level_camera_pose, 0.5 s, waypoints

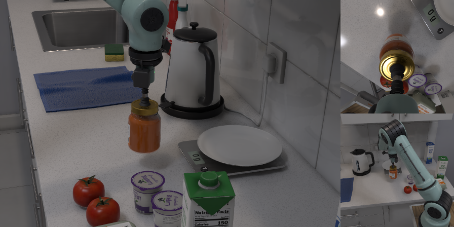R -42 513 1119, 0 100 0, 98 0 -19, 0. Camera 677, 1 43 90, 100 -3 0
R490628530500600500598500481000

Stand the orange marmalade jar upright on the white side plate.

R536628542
